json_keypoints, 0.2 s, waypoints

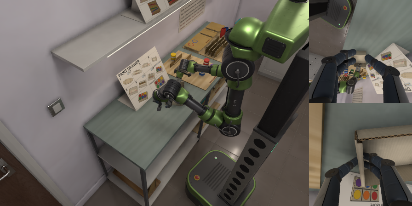R 627 -73 892, 14 19 -97, -65 76 5, 4, tips 0 -11 145, 12 10 146, -12 10 146. L 395 302 1123, 15 -35 -92, 86 50 -5, 20, tips 0 19 145, 12 -18 147, -12 -18 147. Base. Camera -199 918 2062, 50 -46 -74, -69 -72 -2
{"right": {"points": [610.5, -95.8, 1008.5, 635.0, -82.6, 891.2, 619.4, -64.1, 892.5], "thumb": [0.0, -11.1, 144.9], "index": [11.5, 10.2, 146.5], "middle": [-11.5, 10.2, 146.5]}, "left": {"points": [377.8, 343.7, 1233.6, 412.5, 311.4, 1121.6, 378.3, 291.6, 1123.7], "thumb": [0.0, 18.7, 145.4], "index": [11.5, -18.4, 146.8], "middle": [-11.5, -17.7, 146.6]}, "base": [0.0, 0.0, 0.000]}

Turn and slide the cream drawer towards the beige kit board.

{"right": {"points": [610.5, -94.9, 1007.7, 634.5, -81.0, 890.4, 620.1, -64.0, 891.6], "thumb": [0.0, -12.1, 144.9], "index": [11.5, 11.2, 146.5], "middle": [-11.5, 11.2, 146.5]}, "left": {"points": [378.0, 343.6, 1233.6, 413.0, 311.5, 1121.5, 378.2, 291.4, 1123.7], "thumb": [0.0, 19.3, 145.6], "index": [11.5, -18.8, 147.4], "middle": [-11.5, -18.1, 146.5]}}
